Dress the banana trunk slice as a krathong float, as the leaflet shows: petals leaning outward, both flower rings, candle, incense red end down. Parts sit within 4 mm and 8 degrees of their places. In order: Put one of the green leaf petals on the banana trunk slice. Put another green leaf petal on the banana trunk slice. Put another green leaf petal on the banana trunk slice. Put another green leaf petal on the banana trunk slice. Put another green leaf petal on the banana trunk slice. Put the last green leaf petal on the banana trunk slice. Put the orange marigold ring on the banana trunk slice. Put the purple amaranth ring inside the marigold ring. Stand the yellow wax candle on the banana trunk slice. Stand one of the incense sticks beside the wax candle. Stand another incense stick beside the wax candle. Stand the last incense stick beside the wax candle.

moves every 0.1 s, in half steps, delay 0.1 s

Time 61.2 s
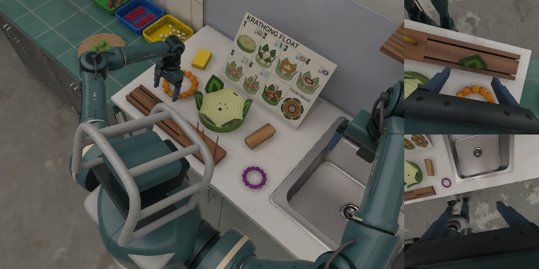C559 R583666332499600500575500434110e557645270 L462775463477594475426500568095e415705436

L494508497
hold
hold
hold
L495514492498498500500
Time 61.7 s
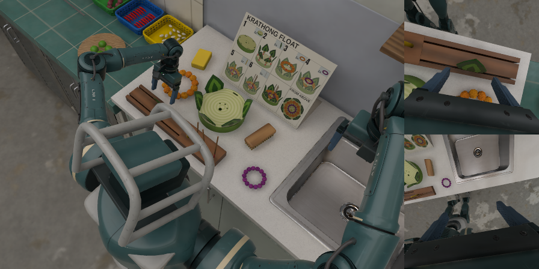C559 R583666332499600500575500434110e557645270 L460776462476594474426500568095e413706436

L489532487
L484544483
L487546485500498500500
L491536487
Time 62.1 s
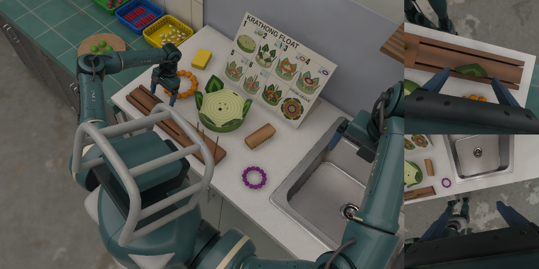C559 R583666332500600500575500434110e557645270 L458783459476593473426500567095e411709435

L493524493
L496512496
hold
hold
